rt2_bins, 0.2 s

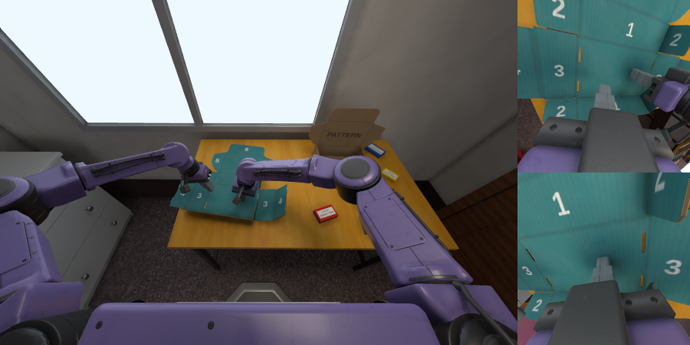R 512 74 779, 3 18 -98, -16 -97 -18, 0. L 517 201 858, 1 -33 -94, -15 -93 32, 0. Base. Head 0 52. Camera 125 1 1458, 62 0 -79, 0 -100 0

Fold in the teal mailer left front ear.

0 127 128 121 126 129 128 255 94 148 136 146 121 129 254 128 128 128 128 128
